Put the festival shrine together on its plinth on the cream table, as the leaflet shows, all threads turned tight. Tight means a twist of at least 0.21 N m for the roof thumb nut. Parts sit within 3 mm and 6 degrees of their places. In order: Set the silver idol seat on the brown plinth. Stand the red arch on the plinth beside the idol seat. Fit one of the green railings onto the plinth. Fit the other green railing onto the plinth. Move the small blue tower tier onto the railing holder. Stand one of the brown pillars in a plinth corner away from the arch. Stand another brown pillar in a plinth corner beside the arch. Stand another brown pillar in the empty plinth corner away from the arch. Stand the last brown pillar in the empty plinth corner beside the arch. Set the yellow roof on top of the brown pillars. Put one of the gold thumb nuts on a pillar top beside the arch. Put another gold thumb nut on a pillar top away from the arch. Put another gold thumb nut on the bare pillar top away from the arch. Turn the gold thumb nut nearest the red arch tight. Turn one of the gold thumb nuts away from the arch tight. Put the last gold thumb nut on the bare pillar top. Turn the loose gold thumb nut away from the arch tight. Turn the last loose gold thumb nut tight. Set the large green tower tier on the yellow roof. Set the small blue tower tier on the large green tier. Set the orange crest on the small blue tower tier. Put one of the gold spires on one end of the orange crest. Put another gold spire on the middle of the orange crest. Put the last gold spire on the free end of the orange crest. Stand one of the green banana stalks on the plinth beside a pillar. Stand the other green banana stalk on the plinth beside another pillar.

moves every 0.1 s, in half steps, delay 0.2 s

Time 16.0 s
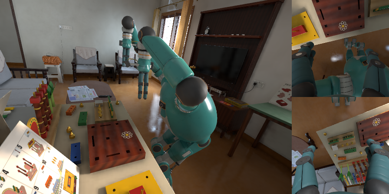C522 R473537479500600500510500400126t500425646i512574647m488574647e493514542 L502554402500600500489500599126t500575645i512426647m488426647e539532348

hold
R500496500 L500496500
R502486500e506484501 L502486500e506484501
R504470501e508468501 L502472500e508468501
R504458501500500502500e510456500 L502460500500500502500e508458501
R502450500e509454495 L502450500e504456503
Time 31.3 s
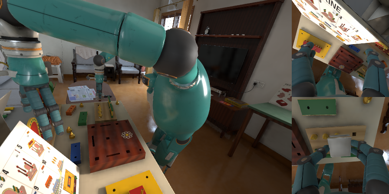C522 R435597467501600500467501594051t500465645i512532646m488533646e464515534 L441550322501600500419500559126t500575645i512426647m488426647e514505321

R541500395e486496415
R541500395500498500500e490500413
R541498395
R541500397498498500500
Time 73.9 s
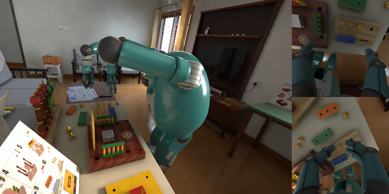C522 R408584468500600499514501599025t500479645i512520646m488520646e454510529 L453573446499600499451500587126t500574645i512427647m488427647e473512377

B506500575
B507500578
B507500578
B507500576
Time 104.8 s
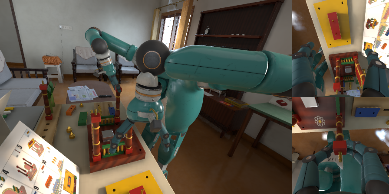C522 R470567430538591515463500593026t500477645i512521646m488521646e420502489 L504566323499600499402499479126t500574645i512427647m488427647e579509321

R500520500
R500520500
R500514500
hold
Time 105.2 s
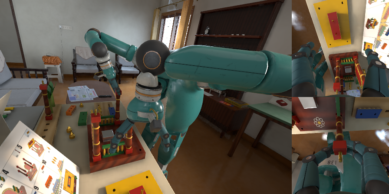C522 R470571430538591515463500593026t500477645i512520646m488521646e420504488 L504566323499600499402499479126t500574645i512427647m488427647e579509321

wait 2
Rt500517494i500486495m500487496
R500504502t500506499i500495499m500495499
R500502502t500499500i500501500m500501500
R500498502t500498500i500502500m500502500
R500478502t500497500i500503500m500503500
R500452500t500497500i500504500m500504500
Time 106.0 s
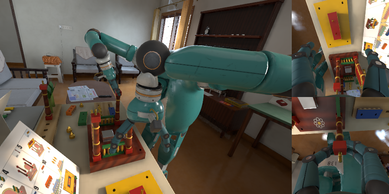C522 R470571430538591515463500593030t500475645i512522647m488522646e420504488 L504566323499600499402499479126t500574645i512427647m488427647e579509321

R496430499500506502500t500488500i500513500m500513500
R486422502497514504500t500487500i500515500m500515500
R453434502497526506500e516472549
R420452503498538510500m500507500
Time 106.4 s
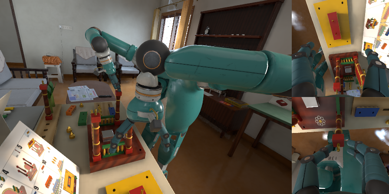C522 R469560430538592513466500594044t500468645i512529647m488529646e422499493 L504566323499600499402499479126t500574645i512427647m488427647e579509321

R400470504500544512500
R394488505500544512500
R394494505500544512500t500499500
R392496503500544512500
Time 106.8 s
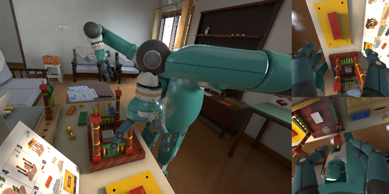C522 R449551430532595501497500600061t500461645i512538647m488539646e424497504 L504566323499600499402499479126t500574645i512427647m488427647e579508321

R394498503502544512500
R392498503504544513500
R394498503504544513500
R392498503504544513500e499496494
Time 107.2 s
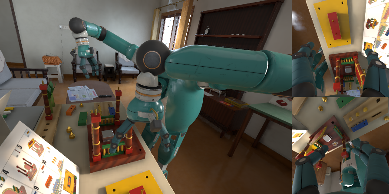C522 R426550431523597493530500595061t500460645i512538647m488539646e425498508 L504566323499600499402499479126t500574645i512427647m488427647e579508321

R394498501506544511500
R395496499506544511500
R394496501508544511500
R392498503509544510500
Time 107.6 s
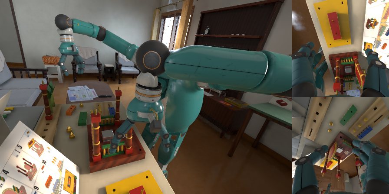C522 R405550431514599491556500583061t500460645i512538647m488539646e424498505 L504566323499600499402499479126t500574645i512427647m488427647e579509321

R394500501509544510500
R395506499509544510500
R407526499511542508500
R423546498511538506500
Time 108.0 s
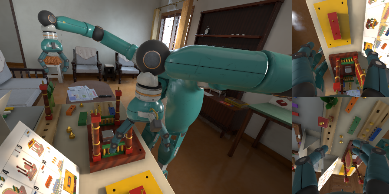C522 R379549432504600495583500556061t500460645i512538647m488539646e421499494 L504566323499600499402499479126t500574645i512427647m488427647e579509321

R454550499507526505500
R484542497501512504500
R498524500500504502500
R502510500
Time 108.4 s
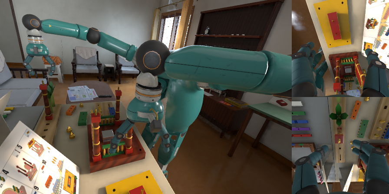C522 R368559432501600499592500539061t500460645i512538647m488539646e419504486 L504566323499600499402499479126t500574645i512427647m488427647e579509321

R500504498
hold
hold
hold
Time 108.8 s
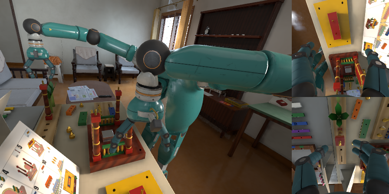C522 R368560432501600500592500538061t500460645i512538647m488539646e419505486 L504566323499600499402499479126t500574645i512427647m488427647e579509321

hold
R500518498t500505500i500495500m500495500
R501538496502500502500e498506500
R501546496i500495500m500495500
R501542496500500500500t500505500i500495500m500495500
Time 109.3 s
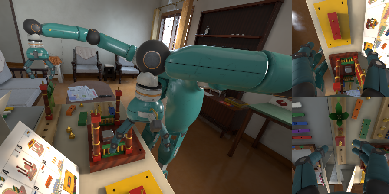C522 R368563431500600500592500538058t500462645i512537647m488537646e419505486 L504566323499600499402499479126t500574645i512427647m488427647e579509321

R500540500i500495500m500495500
R500534500t500504500i500495500m500495500
R500522500t500504500i500495500m500495500
Rt500504500i500495500m500495500
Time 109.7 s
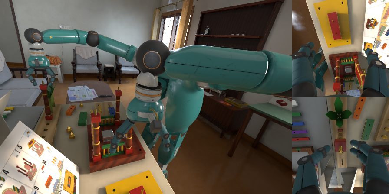C522 R368573431500600500592500538046t500468645i512530647m488531647e418508486 L504566323499600499402499479126t500574645i512427647m488427647e579509321

Rt500504500i500495500m500495500
Rt500504500i500495500m500495500
Rt500504500i500495500m500495500
Rt500504500i500495500m500495500
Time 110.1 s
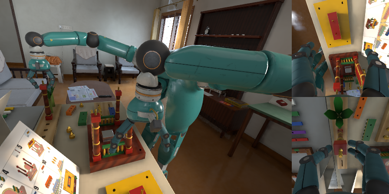C522 R368574431500600500592500538037t500472645i512525647m488526646e418509486 L504566323499600499402499479126t500574645i512427647m488427647e579509321

Rt500504500i500495500m500495500
Rt500499500i500495500m500495500
Rt500504499i500497499m500497499
Rt500514496i500491497m500491497
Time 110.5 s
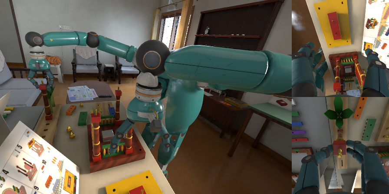C522 R368574431500600500592500538030t500474646i512520647m488520647e418509486 L504566323499600499402499479126t500574645i512427647m488427647e579509321

R500496500t500523491i500485494m500486494
R500480500t500524491i500483494m500484494
R504458499500498500500t500524490i500482493m500482493
R517436495500482500500t500523491
R536426490500462500500
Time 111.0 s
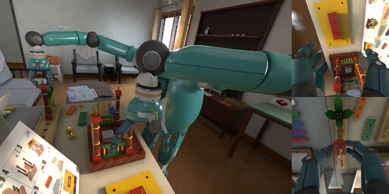C522 R368570431500600500592500539026t500477645i512520647m488520646e419507486 L504566323499600499402499479126t500574645i512427647m488427647e579509321

R565440484500448500500
R592460481500440500500
R603478478500438500500
R607486475500438500500e510478524
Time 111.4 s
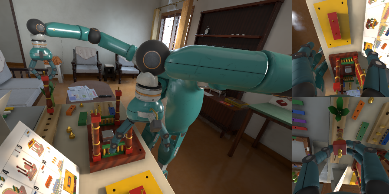C522 R382557428500600500573500568026t500477645i512520646m488520646e421501491 L504566323499600499402499479126t500574645i512427647m488427647e579509321

R607490475500438498500
R607490475500438498500
R607490475500436498500
R605490475500438498500
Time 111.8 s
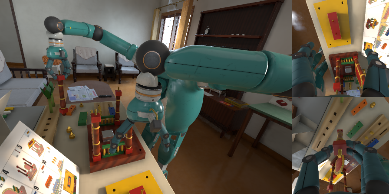C522 R402555423499600500539501592026t500477645i512520646m488520646e422497495 L504566323499600499402499479126t500574645i512427647m488427647e579509321

R605494475500438498500
R603502474500438498500
R589522478500442498500e500494476
R570542483500448498500
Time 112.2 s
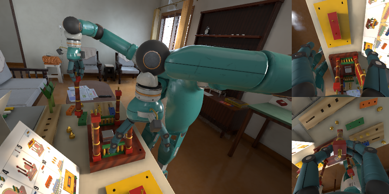C522 R427554417500600500488500599026t500477645i512520646m488520646e423496492 L504566323499600499402499479126t500574645i512427647m488427647e579509321

R536544492500468500500
R513536496500486500500
R500520500
R500510500
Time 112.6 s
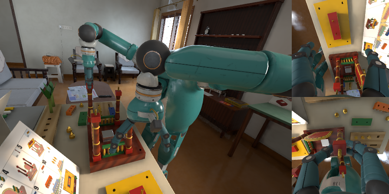C522 R437562415499600500462500593026t500477645i512520646m488520646e422497487 L504566323499600499402499479126t500574645i512427647m488427647e579509321

R500502500
hold
hold
hold
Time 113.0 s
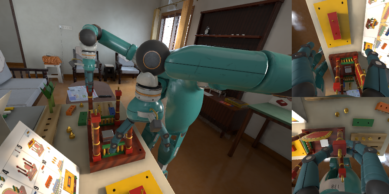C522 R437563415500600500462500592026t500477645i512520646m488520646e422498487 L504566323499600499402499479126t500574645i512427647m488427647e579509321

hold
R505502505
R511506508
R509508508
R504510503
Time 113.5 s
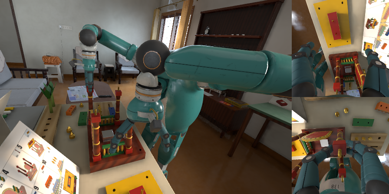C522 R438564416500600500462500592026t500477645i512520646m488520646e422498488 L504566323499600499402499479126t500574645i512427647m488427647e579509321

R500512500
R500512500
R500514500
R500518500
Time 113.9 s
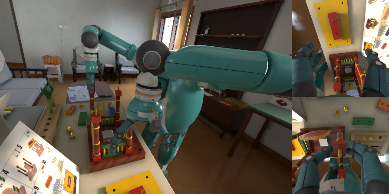C522 R439566416500600500462500593026t500477645i512520646m488520646e421499488 L504566323499600499402499479126t500574645i512427647m488427647e579509321

R500522500
R500520500
R500512500
hold
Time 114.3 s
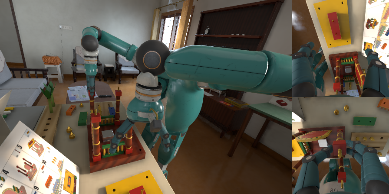C522 R439570416500600500462500593026t500477645i512520646m488520646e421501487 L504566323499600499402499479126t500574645i512427647m488427647e579509321

hold
hold
R500504500t500518494i500486495m500487496 L507524493500498500500t500496500i500504500m500504500
Rt500506498i500495499m500495499 L514552486500494500500t500488500i500512500m500512500
R500502500t500499500i500501500m500501500 L522574479500486500500t500488500i500512500
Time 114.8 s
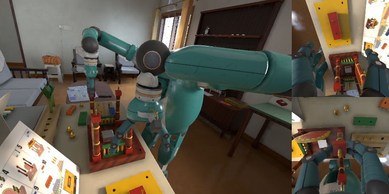C522 R439571416500600500462500593026t500477645i512520646m488520646e421501487 L504566323499600499402499479126t500574645i512427647m488427647e580509321

R500498500t500498500i500502500m500502500 L526584476500482500500t500490500i500511500m500511500
R500480500t500497500i500503500m500503500 L526588476500478500500t500493500i500511500m500511500
R500456500500502500500t500496500i500504500m500504500 L526590478500478500500t500495500i500510500m500511500e515526496
R498436500t500493500i500508500m500507500 L521588481500482500500t500495500i500504500m500504500
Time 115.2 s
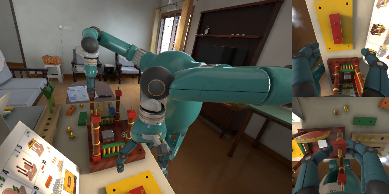C522 R439570416500600500462500593031t500474645i512522647m488522646e421500488 L509583318500600499405499469103t500561646i512441647m488440647e584516320

R492434501500504500500t500496500e511474508 L517582484500486502500t500494500i500504500m500504500
R459458503500510500500e508484515 L510562491500492502500t500503500i500501500m500501500
R426494504500518500500i500502500e499504516 L504540499t500498501i500507500m500507500
R412528506500526498500m500501500e494516511 L500524502t500497500i500501500m500501500
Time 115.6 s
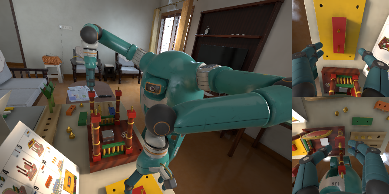C522 R435557416499600499466500594043t500469645i512530647m488529647e423496490 L513602314499600499410499457089t500555646i512449647m488449647e585521319

R412544506500532500500e491524507 L498508500t500496500i500501500m500501500
R412550506500538500500e491524503 Lt500490499i500505500m500505500
R416554505500542500500e490526496 L502500500t500500499i500500499m500500499
R416554505500542502500 L500500500t500495500i500504500m500504500
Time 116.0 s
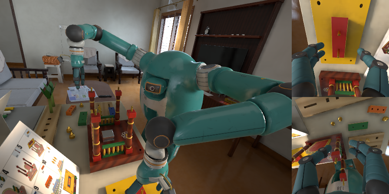C522 R416565417501600500489500599044t500469645i512530647m488530647e421501491 L513605314499600499410499457083t500551646i512452647m488452647e585523319

R416558505500538502500 Lt500503500i500496500m500496500
R414554504500532502500 Li500497500m500497500
R418552505500524500500
R435544504500516500500
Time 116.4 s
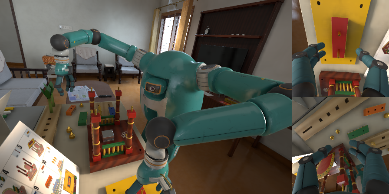C522 R400575418500600500514500599044t500469645i512530647m488530647e419507489 L513605314499600499410499457080t500549646i512452647m488452647e585523319

R451532502500512502500
R473516502
hold
hold
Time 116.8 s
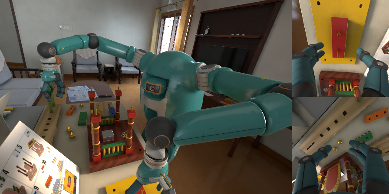C522 R387584419501600500526500597044t500469645i512530647m488530647e417511485 L513605314499600499410499457084t500551646i512450647m488450647e585523319

hold
L504524503t500494500i500504500m500504500
L506546503i500505500m500505500
L508556503i500505500m500505500
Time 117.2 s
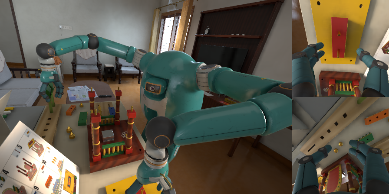C522 R387584419500600500526500597044t500469645i512530647m488530647e417511485 L514607314499600499410499457083t500550646i512451647m488451647e584524319

L506552503i500505500m500505500
R500500500 L504550503i500505500m500505500
L500546500i500505500m500505500
L500544500500500500500t500498500i500505500m500505500
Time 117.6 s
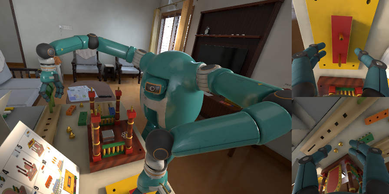C522 R387584419500600500526500597044t500469645i512530647m488530647e417511485 L515618315499600499410499457072t500546646i512457647m488457647e583529318

L500538500t500496500i500505500m500505500
L500524500t500496500i500505500m500505500
Lt500495500i500505500m500505500
Lt500495500i500505500m500505500
